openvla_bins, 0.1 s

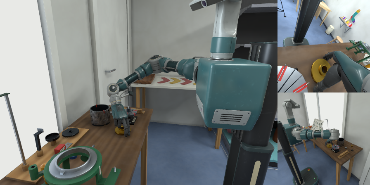R -86 200 899, 0 96 29, 45 26 -86, 96, tips 15 -11 123, 24 103 125, 6 105 125, -10 40 66, -22 39 60. Base. Camera 469, 0 -96 -29

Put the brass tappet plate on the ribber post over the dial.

128 128 128 128 128 128 228 128 132 128 128 126 128 128 127 128 128 128 128 128 128 128 128 128 128
